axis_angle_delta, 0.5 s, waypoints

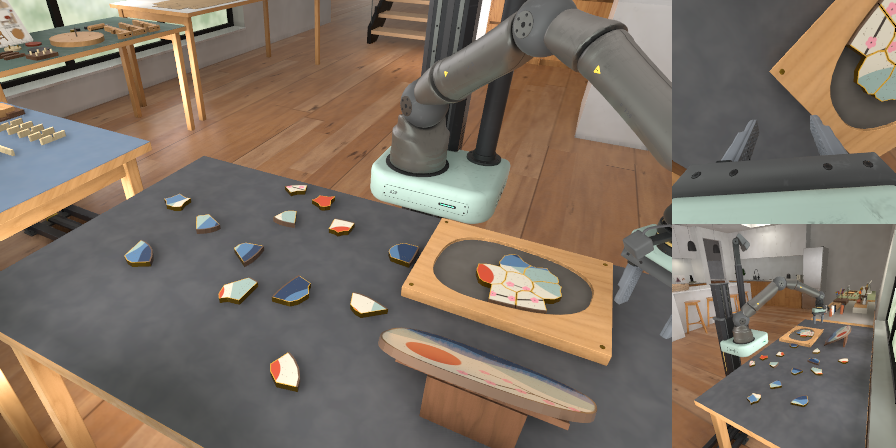R 461 493 855, 0 0 -100, -63 -77 0, 66. Base. Camera 1115 303 1339, -74 -37 -56, -46 89 1

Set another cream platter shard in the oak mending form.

position: -3.6 -15.8 0.7; rotation: -0.03 0.07 -1.00 2.8
base: 0.0 0.0 0.0
